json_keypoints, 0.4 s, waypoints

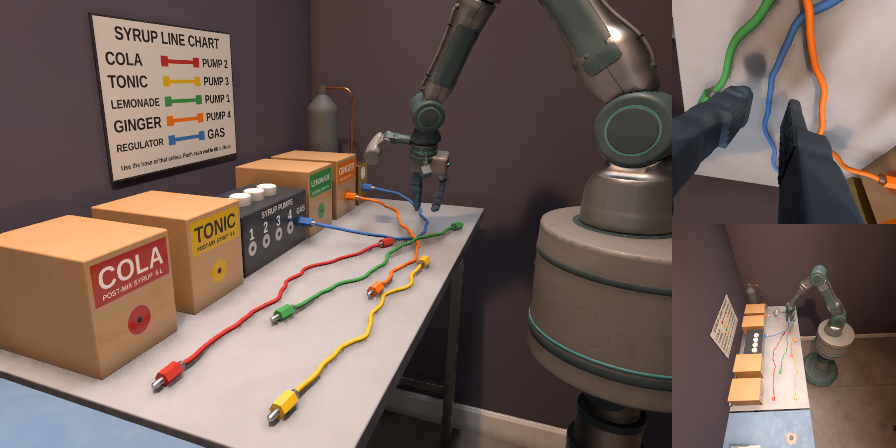R 511 -30 77, 19 -23 -95, 90 44 8, 30. Base. Camera -217 977 382, 69 -67 -28, -70 -72 0
{"arm": {"points": [487.5, -2.2, 191.5, 488.3, -40.8, 75.1, 533.0, -19.0, 78.9]}, "base": [0.0, 0.0, 0.000]}

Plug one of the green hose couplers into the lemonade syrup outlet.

{"arm": {"points": [461.0, -79.6, 170.4, 447.3, -116.6, 54.4, 497.0, -115.4, 58.9]}, "base": [0.1, 0.0, 0.000]}
